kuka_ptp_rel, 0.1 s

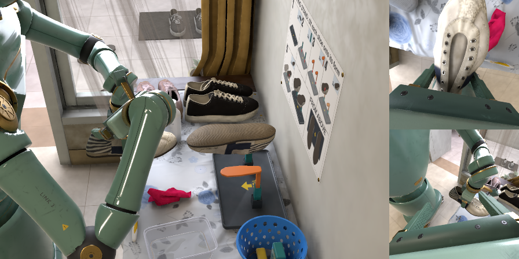R joints 54 37 -19 128 146 -116 -19, 416 -105 339, -30 77 -57, 83 50 25, 110. L joints 73 20 -75 114 100 -129 119, 450 38 128, 0 -1 -100, -20 -98 1, 78. Torso joints 88. Base. Camera 354 -1014 1028, 21 75 -63, 96 -27 0

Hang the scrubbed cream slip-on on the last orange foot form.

L: PTP_REL {A1 3.12, A2 0.14, A3 -0.91, A4 2.03, A5 3.54, A6 -0.32, A7 3.12}
L: GRIP(67.8)
